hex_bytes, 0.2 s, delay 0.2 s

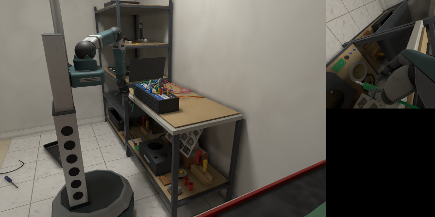R -270 602 1709, 47 88 -3, -30 20 93, 12, tips 15 28 124, 15 66 126, 6 44 74. Base. Camera 1339, 0 35 94, 100 0 0

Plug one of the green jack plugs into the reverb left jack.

7E87FC83E81280981BE08800800800800800800800800800800800800
